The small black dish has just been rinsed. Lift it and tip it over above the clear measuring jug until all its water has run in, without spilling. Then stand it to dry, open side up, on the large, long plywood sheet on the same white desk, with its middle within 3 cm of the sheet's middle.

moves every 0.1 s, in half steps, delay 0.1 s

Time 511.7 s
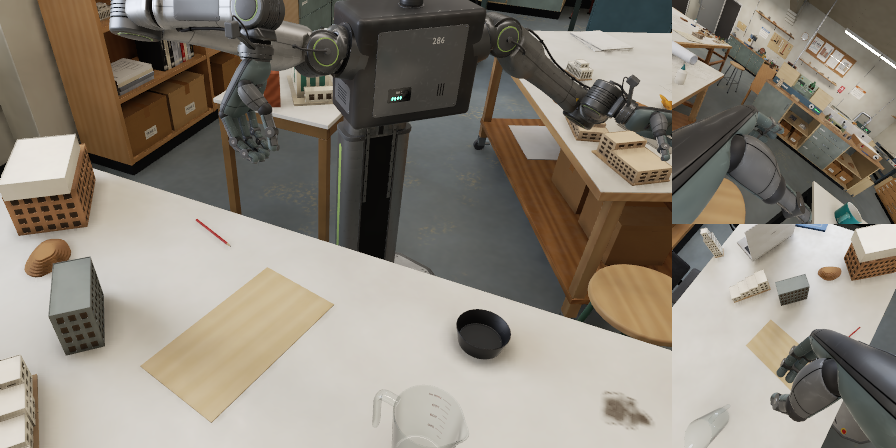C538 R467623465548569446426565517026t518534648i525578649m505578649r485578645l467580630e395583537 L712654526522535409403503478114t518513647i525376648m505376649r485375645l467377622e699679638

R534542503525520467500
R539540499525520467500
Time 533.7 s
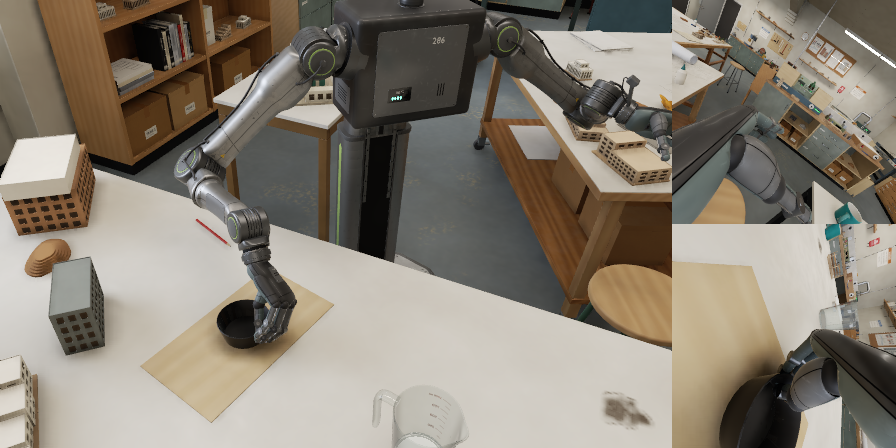C538 R461729447467583455590513457000t518548647i526563649m505562649r486558644l467561630e411687550 L712654526522535409403503478114t518513647i525376648m505376649r485375645l467377622e699679638

Rt499512496i499492497m500498500r501496498
R500498503t500501500i500499500m500500501r499500500
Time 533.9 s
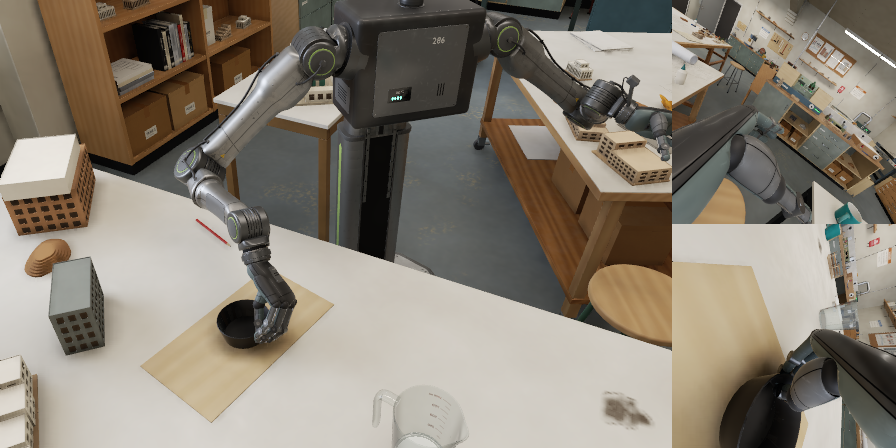C538 R461729446467583455590513457000t518548647i526563649m505562649r486558644l467561630e411687550 L712654526522535409403503478114t518513647i525376648m505376649r485375645l467377622e699679638

R500496503t500499500i500501500m500501500r500501500l500501500
hold
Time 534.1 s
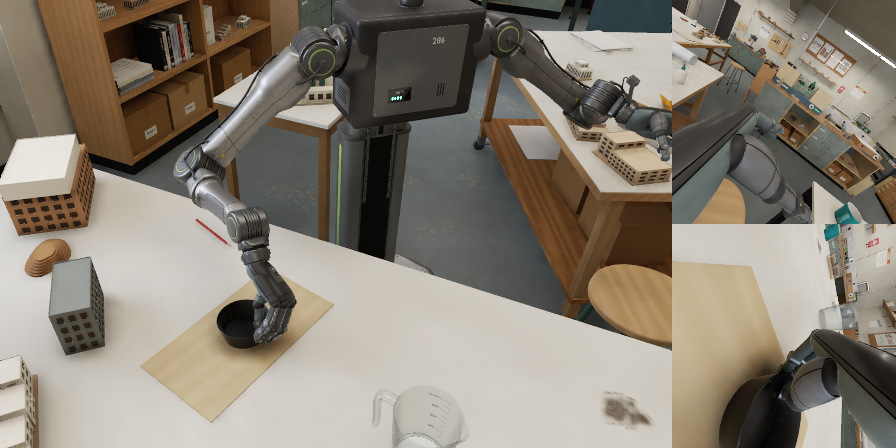C538 R461729447467583455590513457000t518547648i526564649m505563650r486559644l467561630e411687550 L712654526522535409403503478114t518513647i525376648m505376649r485375645l467377622e699679638

R500494503t500500499i500501499m500501499r501501500l500502500
Rt500499500m500502500l500502500
